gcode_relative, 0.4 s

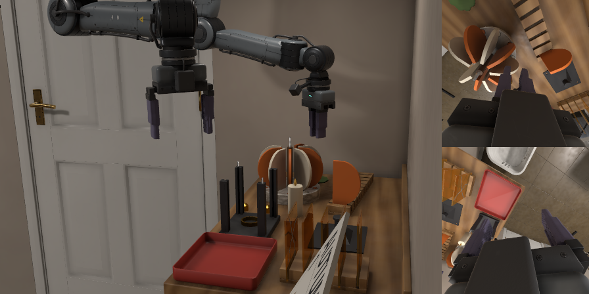R 160 -350 1120, 0 0 -100, -78 -62 0, 94. L 344 197 1007, 0 1 -100, 68 -74 -1, 19. Base. Camera 542 -1247 1310, -31 92 -23, 95 31 -3

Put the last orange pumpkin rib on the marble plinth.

T2 G91 G1 X56.0 Y-52.4 Z-1.4 A0.1 B0.2 C-32.9 S21.6
